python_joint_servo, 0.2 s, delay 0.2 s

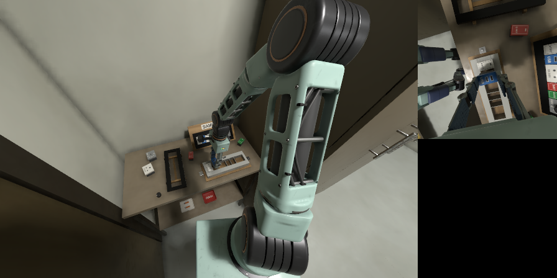R joints 13 28 24 126 -14 29 -86, 399 70 99, -3 7 -100, 96 28 -1, 49. Torso joints 371. Base. Camera -2 130 725, 66 -4 -75, -7 -100 0
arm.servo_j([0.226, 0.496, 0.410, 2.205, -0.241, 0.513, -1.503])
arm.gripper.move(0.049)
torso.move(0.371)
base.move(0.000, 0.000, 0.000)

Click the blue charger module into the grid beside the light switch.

arm.servo_j([0.197, 0.495, 0.388, 2.215, -0.258, 0.487, -1.469])
arm.gripper.move(0.039)
